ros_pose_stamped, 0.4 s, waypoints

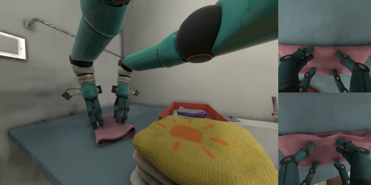R 598 67 29, -11 15 -98, -90 -43 4, 60, tips 0 -39 146, 12 38 146, -12 38 147. L 562 143 28, 5 -19 -98, 91 42 -4, 59, tips 0 39 145, 12 -38 146, -12 -37 146. Base. Head -3 3. Camera 194 -5 156, 100 -5 -5, -5 -100 0
right_pose: {position: {x: 0.5976, y: 0.0670, z: 0.0290}, orientation: {x: -0.840, y: 0.535, z: 0.088, w: 0.034}}
right_gripper: {position: 0.0595}
right_thumb: {thumb_x: 0.0000, thumb_y: -0.0389, thumb_z: 0.1455}
right_index: {index_x: 0.0115, index_y: 0.0378, index_z: 0.1464}
right_middle: {middle_x: -0.0115, middle_y: 0.0375, middle_z: 0.1468}
left_pose: {position: {x: 0.5617, y: 0.1428, z: 0.0281}, orientation: {x: 0.535, y: 0.839, z: -0.068, w: 0.073}}
left_gripper: {position: 0.0593}
left_thumb: {thumb_x: 0.0000, thumb_y: 0.0388, thumb_z: 0.1453}
left_index: {index_x: 0.0115, index_y: -0.0376, index_z: 0.1462}
left_middle: {middle_x: -0.0115, middle_y: -0.0375, middle_z: 0.1463}
base: {forward: 0.0000, left: 0.0000, turn_left: 0.000}
head: {pan: -0.051, tilt: 0.050}

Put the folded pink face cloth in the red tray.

right_pose: {position: {x: 0.6001, y: 0.0631, z: 0.0368}, orientation: {x: -0.846, y: 0.525, z: 0.089, w: 0.033}}
right_thumb: {thumb_x: 0.0000, thumb_y: -0.0392, thumb_z: 0.1456}
right_index: {index_x: 0.0115, index_y: 0.0380, index_z: 0.1464}
right_middle: {middle_x: -0.0115, middle_y: 0.0376, middle_z: 0.1469}
left_pose: {position: {x: 0.5636, y: 0.1392, z: 0.0362}, orientation: {x: 0.528, y: 0.844, z: -0.067, w: 0.073}}
left_gripper: {position: 0.0594}
left_thumb: {thumb_x: 0.0000, thumb_y: 0.0391, thumb_z: 0.1453}
left_index: {index_x: 0.0115, index_y: -0.0379, index_z: 0.1462}
left_middle: {middle_x: -0.0115, middle_y: -0.0378, middle_z: 0.1463}
base: {forward: -0.0001, left: 0.0003, turn_left: 0.000}
head: {pan: -0.049, tilt: 0.051}
